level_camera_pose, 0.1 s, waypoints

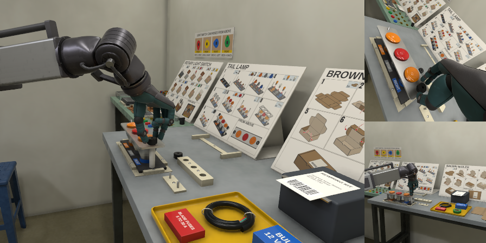R -69 190 646, 1 100 1, 61 -1 79, 29, tips 15 26 122, 24 69 123, 6 70 123, -9 32 79, -18 32 70. Base. Camera 282, 1 23 97, 100 -3 0
R483548411501600501561499579029t500500500i500500500m500500500r500500500l500500500 B500500500

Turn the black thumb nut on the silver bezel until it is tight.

R483548411501600501561499579019t500504500i500492499m500495500r500500499l500500501 B500501500
